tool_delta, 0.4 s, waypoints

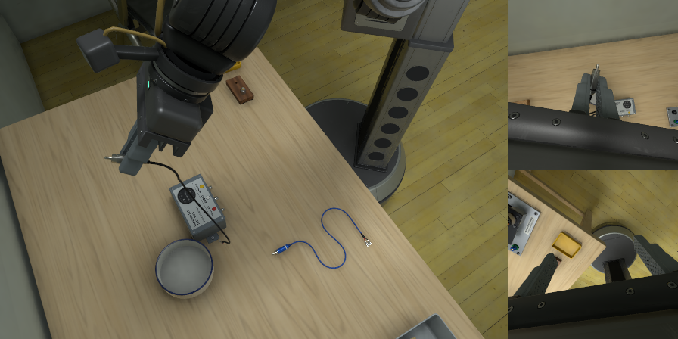R -144 621 989, 0 100 0, 20 0 98, 110. L -141 400 246, -55 79 -26, -19 18 96, 10. Camera 871, 0 87 50, 100 0 0

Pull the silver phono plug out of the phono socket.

R500500500 L533502528501506504490
